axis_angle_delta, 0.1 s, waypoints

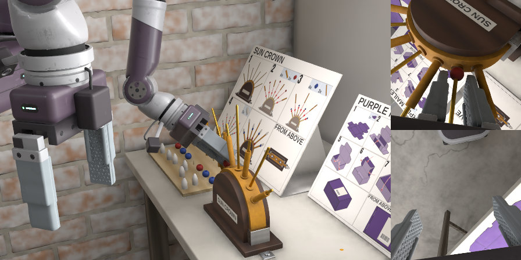R 334 -104 1074, 0 0 -100, 0 100 0, 94. L 303 440 893, 78 10 -62, -55 60 -58, 23. Base. Camera 653 -516 1317, -37 86 -34, 92 38 -5

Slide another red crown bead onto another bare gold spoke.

right position: 0.0 0.0 0.0; rotation: 0.76 -0.65 0.07 0.1
left position: -3.9 -2.0 1.2; rotation: -0.38 -0.85 0.38 0.3
base: 0.0 0.0 0.0
